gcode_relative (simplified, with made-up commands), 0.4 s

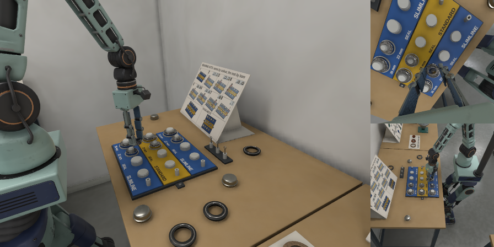R 329 137 79, 0 -1 -100, -71 -70 1, 40. Base. Camera 188 -591 435, 39 83 -40, 89 -45 -6

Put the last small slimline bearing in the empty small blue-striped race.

G91 G1 X-17.2 Y21.7 Z-13.0 A0.4 B-0.2 C0.0 S30.1
